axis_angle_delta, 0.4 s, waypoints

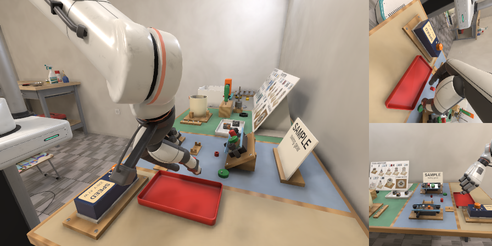R 667 108 90, 43 51 -75, -90 31 -30, 30, tips 21 31 177, 21 102 178, 9 62 106, -14 57 94, -30 55 85. Base. Camera 799 -226 340, -33 88 -34, 94 34 -3

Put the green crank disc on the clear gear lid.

position: 7.0 10.5 -2.2; rotation: 0.68 0.32 -0.66 29.2; gripper: 3.0; thumb: -0.1 0.0 0.0; index: 0.0 0.0 0.0; middle: 0.0 0.0 0.0; ring: 0.0 0.0 0.0; little: 0.0 0.1 0.0
base: 0.0 0.0 0.0
